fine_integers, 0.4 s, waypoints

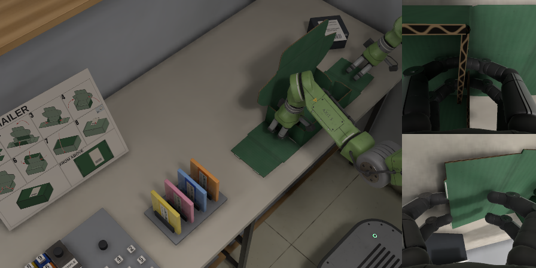R 532 -268 14, 35 27 -90, -15 96 23, 48, tips 19 -32 131, 18 32 131, -18 32 131, -18 -34 131. L 530 126 8, 14 -1 -99, 1 100 -1, 0, tips 18 -2 134, 18 -15 135, -18 -7 134, -18 7 135. Base. Camera 23 961 1237, 44 -41 -80, -68 -73 0
53186,-26829,1379,-1535,27370,3568,4822,1885,-3188,13061,1842,3234,13056,-1842,3210,13097,-1842,-3393,13109,53035,12556,756,70,29988,-91,0,1753,-166,13433,1842,-1469,13456,-1842,-652,13435,-1842,672,13505,0,0,0

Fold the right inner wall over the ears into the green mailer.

54528,-26480,1315,4152,27039,3613,4879,1884,-3309,13181,1842,3274,13059,-1842,3245,13073,-1842,-2571,12897,52505,12614,-839,70,30104,1,0,1766,-1222,12742,1842,-223,13195,-1842,528,12890,-1842,-545,12888,-4,6,1
